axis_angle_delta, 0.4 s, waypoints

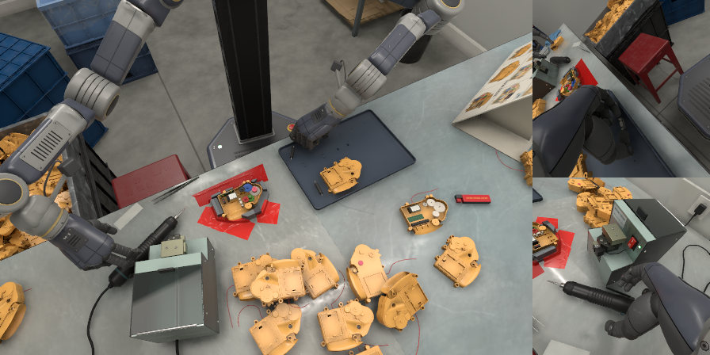R 562 -435 82, -23 20 -95, 85 51 -10, 60, tips 15 10 124, 23 84 125, 6 85 125, -10 40 66, -21 39 60. L 383 64 9, 0 2 -100, 6 100 2, 13, tips 17 -27 107, 17 -67 108, 6 -43 75, -10 -40 66, -21 -39 60. Base. Camera 883 -178 738, -50 11 -86, 28 96 -4

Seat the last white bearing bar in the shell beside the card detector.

right position: 0.0 0.0 0.0; rotation: 0.18 0.38 0.91 0.5; gripper: 6.0; thumb: 0.0 0.0 0.0; index: 0.1 0.0 0.1; middle: 0.0 0.0 0.0; ring: 0.0 0.0 0.0; little: 0.0 0.0 0.0
left position: 0.0 0.0 0.0; gripper: 0.6; thumb: 0.0 -0.3 0.0; index: 0.1 0.7 0.0; middle: 0.0 0.0 0.0; ring: 0.0 -0.1 0.0; little: 0.0 0.0 0.0
base: 0.0 0.0 0.0
